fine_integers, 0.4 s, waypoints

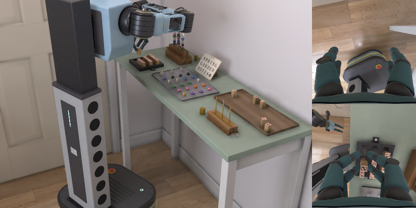R 384 133 920, 3 20 -98, 97 -25 -2, 13, tips 19 -15 131, 19 15 131, -19 15 131, -19 -15 131. L 145 378 464, 0 0 -100, 87 -49 0, 112, tips 19 66 131, 19 -66 131, -19 -66 131, -19 66 131. Base. Camera -977 -1303 1626, 64 61 -47, 69 -73 -1
38426,13297,91951,-23729,-18271,-2119,1305,1858,-1463,13097,1857,1463,13098,-1857,1521,13109,-1857,-1542,13105,14483,37842,46377,-27116,-15849,2,11170,1854,6609,13105,1857,-6608,13105,-1857,-6608,13105,-1857,6612,13103,0,0,0

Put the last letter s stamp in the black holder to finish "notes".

38540,15102,88718,-23789,-18123,-2346,1373,1858,-1484,13131,1857,1535,13076,-1857,1023,12928,-1857,-1062,12941,14478,37799,46403,-27113,-15847,-3,11170,1854,6610,13104,1857,-6608,13104,-1857,-6608,13104,-1857,6613,13102,-2,-8,0
